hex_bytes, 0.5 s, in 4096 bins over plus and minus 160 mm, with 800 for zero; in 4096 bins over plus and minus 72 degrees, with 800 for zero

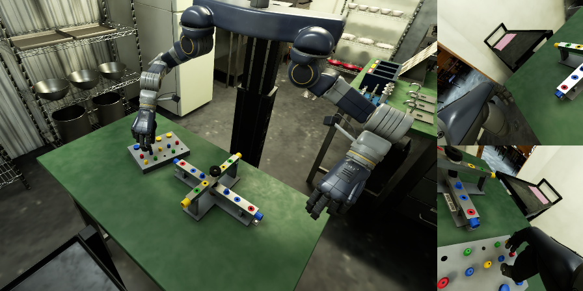R -227 603 706, 0 100 0, -15 0 -99, 31, tips 15 24 124, 24 70 126, 6 70 125, -10 40 66, -21 39 59. L 276 468 349, -1 100 0, 75 1 66, 37, tips 15 -21 125, 23 -72 125, 6 -73 125, -10 -40 66, -21 -39 60. Base. Camera 1527, 4 64 77, 100 -6 0

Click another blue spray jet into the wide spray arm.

8018019648028017F3DDC80282D80080179A8018007AF8018008008008008008008008008008008008009DF800800800800800800800800800800800800800800800800800800
